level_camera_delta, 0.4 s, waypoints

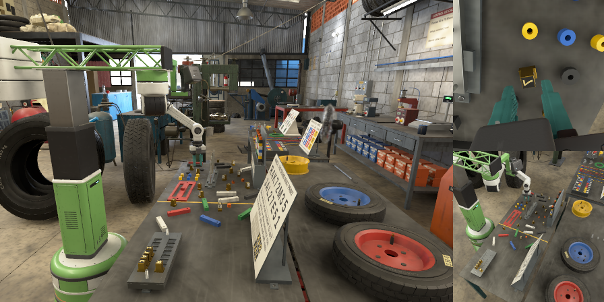R -183 520 1674, 0 100 0, -95 0 -30, 32. Base. Camera 588, 0 25 97, 100 -1 0

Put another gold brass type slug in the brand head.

R500524499500501500500
